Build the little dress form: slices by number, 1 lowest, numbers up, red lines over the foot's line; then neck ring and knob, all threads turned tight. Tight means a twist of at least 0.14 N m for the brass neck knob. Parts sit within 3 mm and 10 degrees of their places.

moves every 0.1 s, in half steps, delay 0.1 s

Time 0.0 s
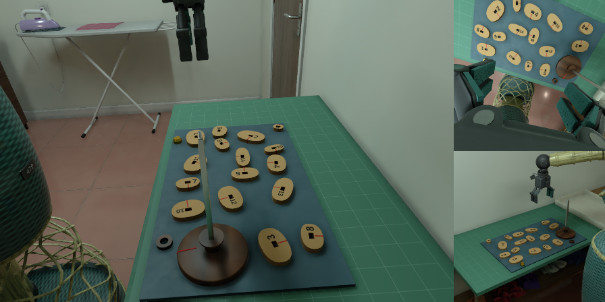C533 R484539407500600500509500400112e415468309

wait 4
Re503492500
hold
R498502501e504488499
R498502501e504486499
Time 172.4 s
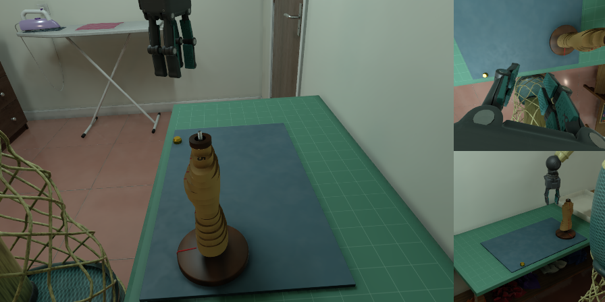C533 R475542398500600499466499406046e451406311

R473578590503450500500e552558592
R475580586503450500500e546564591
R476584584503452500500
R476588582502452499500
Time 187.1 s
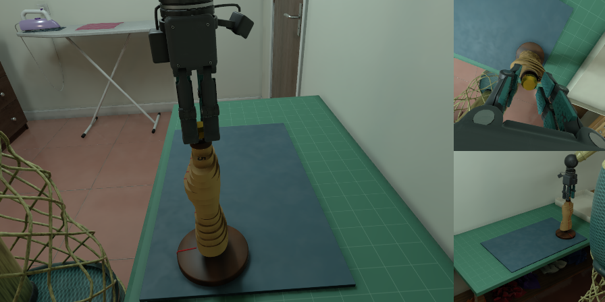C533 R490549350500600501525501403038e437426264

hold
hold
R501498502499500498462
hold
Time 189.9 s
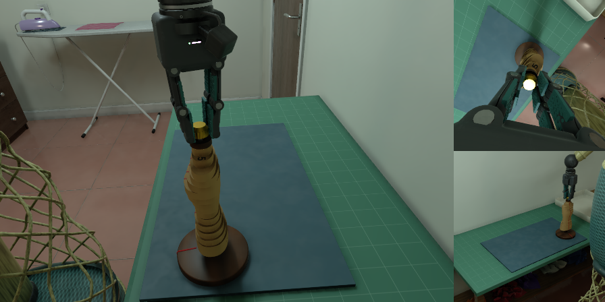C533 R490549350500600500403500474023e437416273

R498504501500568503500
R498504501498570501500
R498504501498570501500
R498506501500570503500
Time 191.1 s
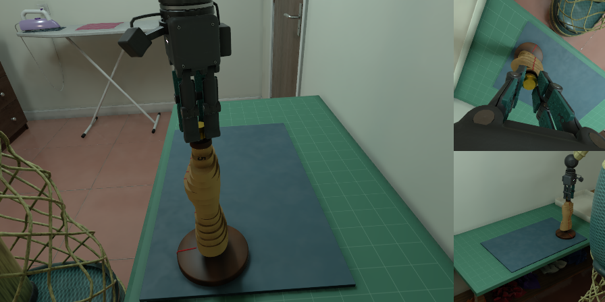C533 R490549350499600501474499597023e438400292

R498504501498570501500
R498504501500570503500
R498506501498570501500
R498504501498570501500
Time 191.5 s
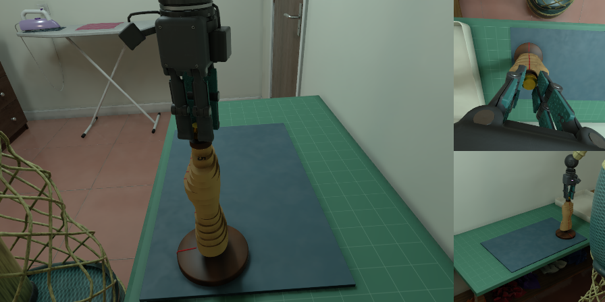C533 R490549350499600501527499596023e438395301

R498504501498570501500
R498504501498570501500
R498506501498570501500
R498504501500570503500
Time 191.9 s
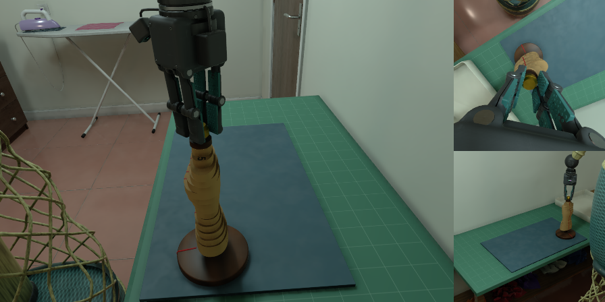C533 R490549350500600502572499570023e438390312

R498504501500568503500
R498504501498548501500
R498504501498522501500
hold
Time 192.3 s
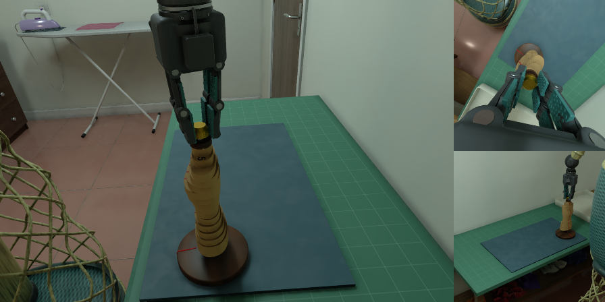C533 R490549350500600502593499536023e437388321

hold
R500500500500500500500
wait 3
R500500500500500500515
R498502501
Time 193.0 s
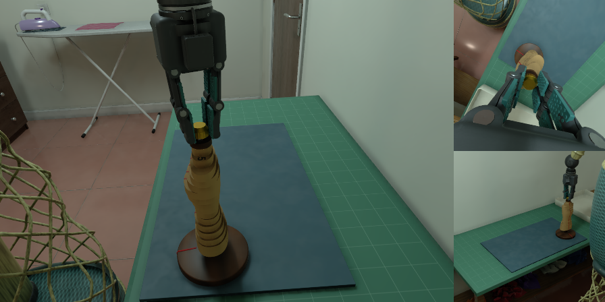C533 R490549350500600502594499534023e437387321

R498504501498500501500e505506491
Re504506489
R501500502500494500500
R500500500500458500500e501514457
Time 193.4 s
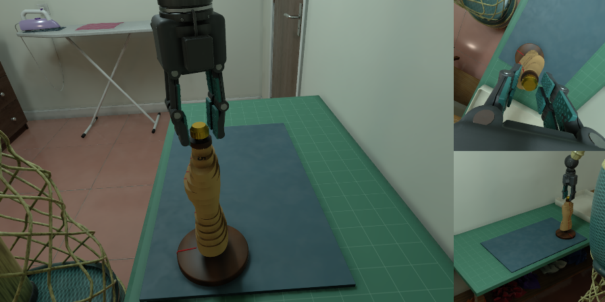C533 R490550350500600501594500534038e438388320

R498498501500420500500
R500500500502402499500
R502500499500396497500
R500500500500394497500e500534428
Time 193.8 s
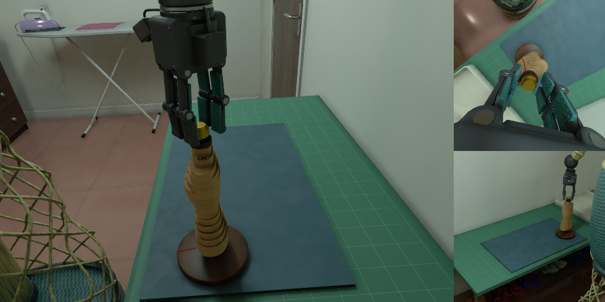C533 R490550350500600501565500576038e438393307

R498498501499394498500
R498498501499394498500
R500500500502394499500e498544432
R500502500502392499500
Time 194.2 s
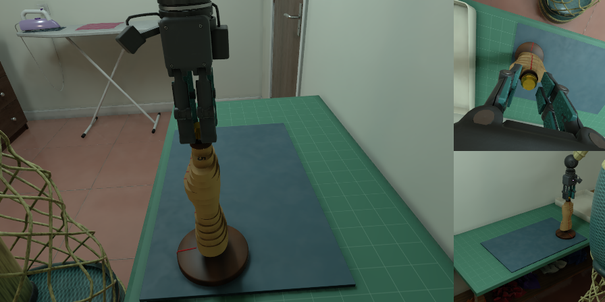C533 R490550350501600500488500599038e438401291

R500500500502392499500
R498498501499394498500
R498498501499394498500e498534460
R500498503502394499500
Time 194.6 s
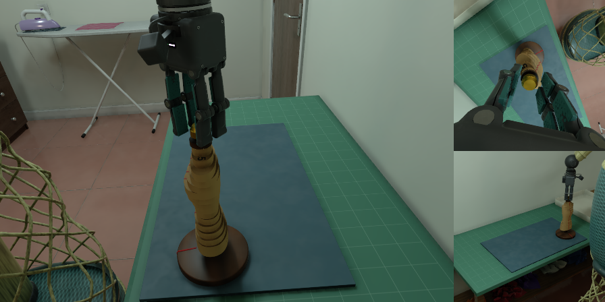C533 R490550350501600501419501559038e437411278

R501500502502398499500
R500500500500398497500
R500500500499398498500
R498500501499398498500e499526477
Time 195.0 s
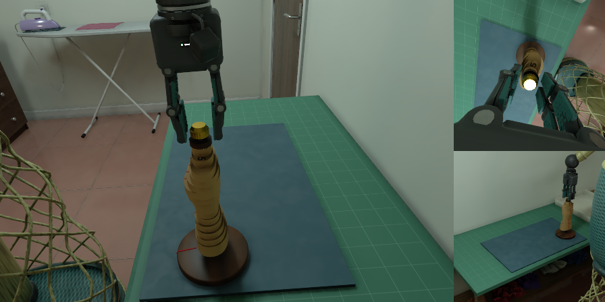C533 R490550350502600502402502483038e436419269

R500500503502398499500
R498500501502398499500e497536471
R500498500500398497500e497540471
R500500500499418498500
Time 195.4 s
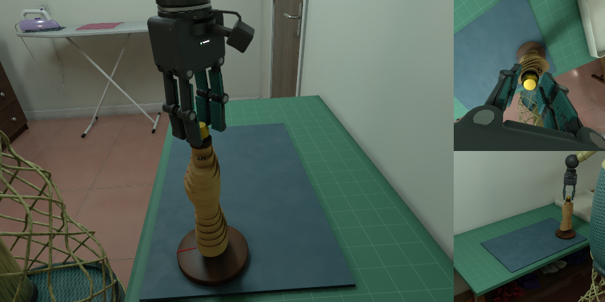C533 R490550350501600503443503418038e436426264

R498500501500460500500
R500498503500490500500
hold
hold
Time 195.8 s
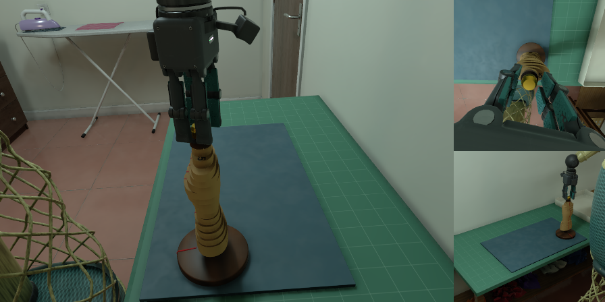C533 R490549350501600503477503403038e436429261

R498500501500500500462
R498500501
R498500501
hold
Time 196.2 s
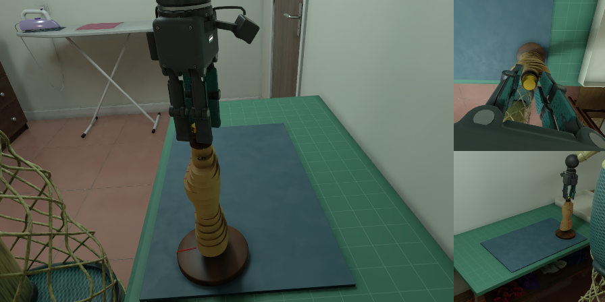C533 R490549350501600503477503403025e436429261

hold
R498502501
hold
R498504501
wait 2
R498504501500514500500
R498504501500542500500
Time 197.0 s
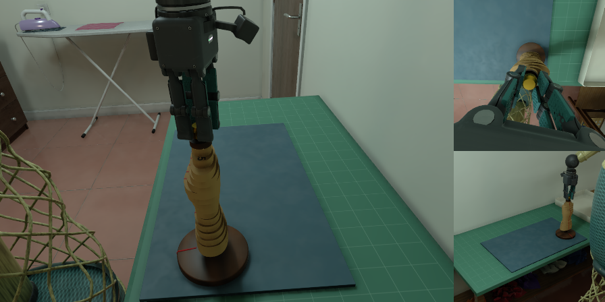C533 R490550350501600503476503403024e436429261

R498504501500562503500
R498504501500568503500
R498504501500570503500
R498504501500572503500
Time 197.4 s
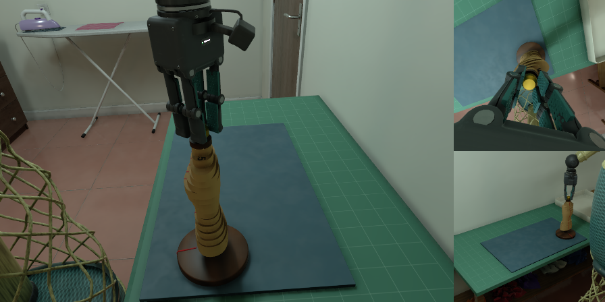C533 R490550350501600502435503424024e436427263

R498504501500570503500
R498504501500570503500
R498504501500570503500
R498504501500570503500
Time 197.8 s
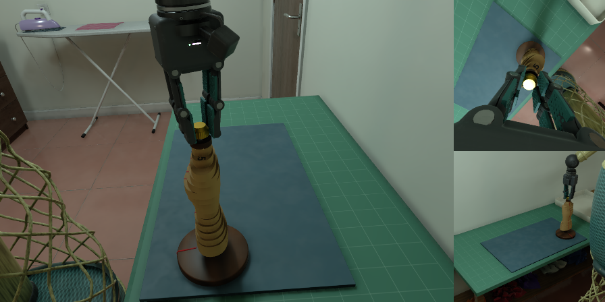C533 R490550350501600502405502467024e436423265

R498504501500570503500
R498504501501570504500
R498504501501570504500
R498504501500572503500
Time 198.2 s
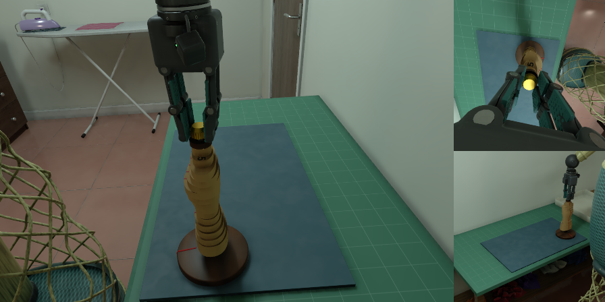C533 R490550350501600502402501520024e436419269

R498504501500570503500
R498504501500570503500
R498504501500570503500
R498504501501570504500
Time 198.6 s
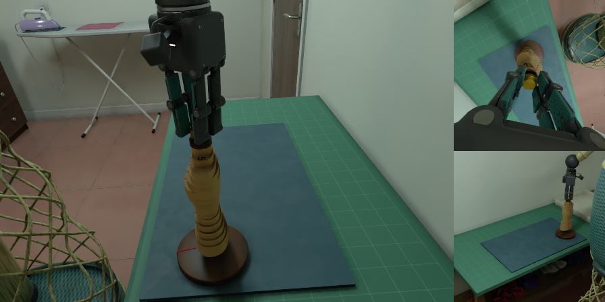C533 R490550350501600502426500567024e437415273

R498504501501572504500
R498504501500572503500
R498504501501570502500
R498504501501570502500
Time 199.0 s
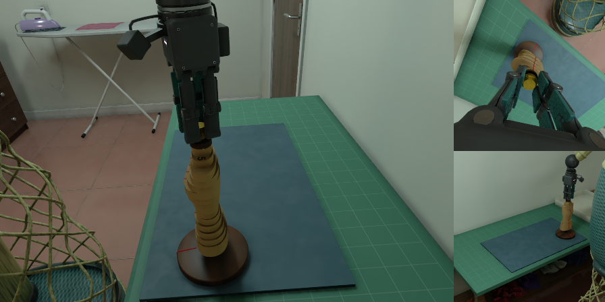C533 R490550350501600502470498595024e437409279

R498504501501570504500
R498504501501570504500
R498504501500570503500
R498504501500570503500
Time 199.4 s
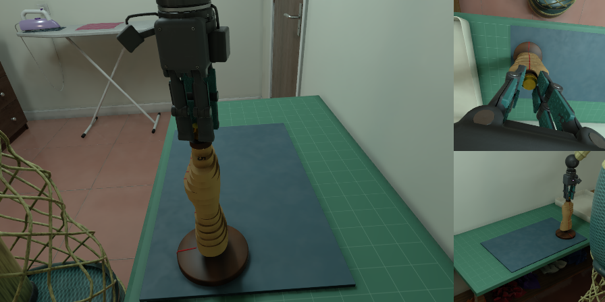C533 R490550350501600502523497597024e437404286

R498504501501570502500
R498504501500570503500
R498502501500572503500
R497504503500572503500
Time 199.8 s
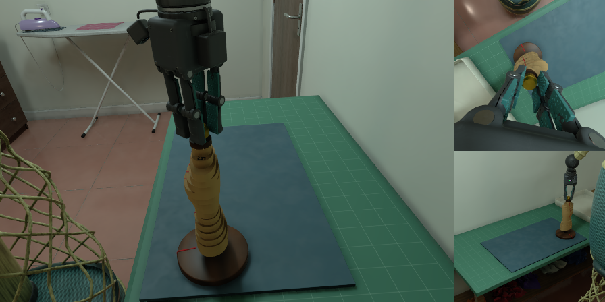C533 R490550350501600503569498572024e437398295

R497504503500570503500
R498504501500570503500
R498504501500570503500
R497504503500570503500
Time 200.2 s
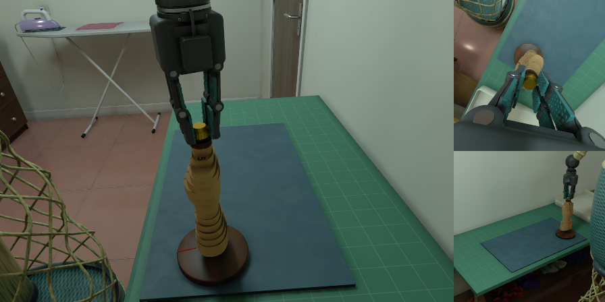C533 R490550350501600503596498527024e437392306

R497504503500570503500
R498504501501570504500
R498504501501570504500
R497504503501568504500
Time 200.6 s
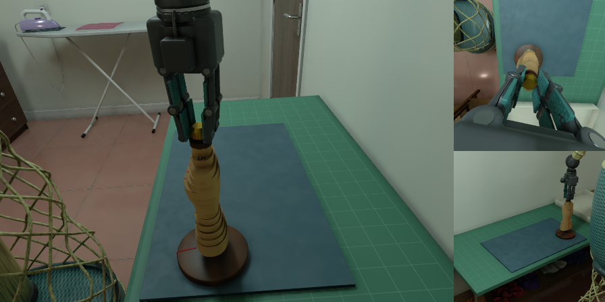C533 R490550350502600503597499474024e437388317

R497502503500548503500
R497502503500520503500
hold
R498502501
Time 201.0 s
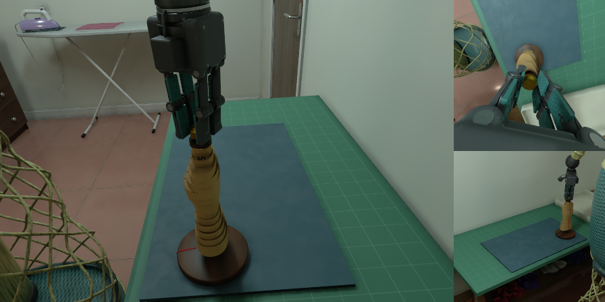C533 R490550350502600503586500448023e437386324

R500500500500500500500
hold
hold
hold
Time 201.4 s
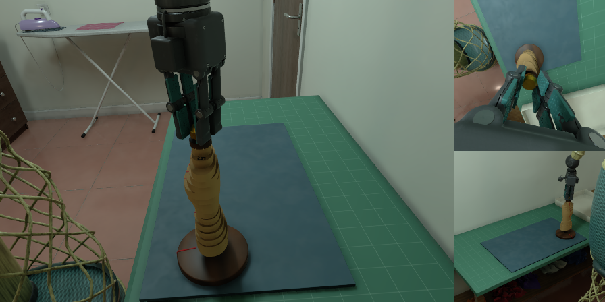C533 R490550350502600503586500448023e437387324

hold
R498500501500500500514
R498502501
R500502503500500503500
